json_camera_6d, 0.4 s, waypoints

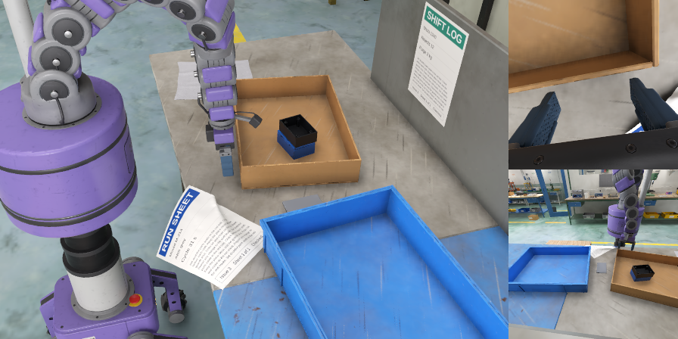R -73 -25 1472, 6 77 64, 8 63 -77, 88. Base. Camera 978, -1 -77 -64
{"arm": {"position": [-0.073, -0.025, 1.472], "rotation": [0.995, -0.099, 0.022, 0.080, 0.633, -0.770], "gripper": 0.088}, "base": [0.000, 0.000, 0.000]}

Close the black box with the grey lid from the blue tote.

{"arm": {"position": [-0.061, -0.015, 1.483], "rotation": [0.995, -0.103, 0.018, 0.080, 0.633, -0.770], "gripper": 0.088}, "base": [0.000, -0.001, 0.001]}
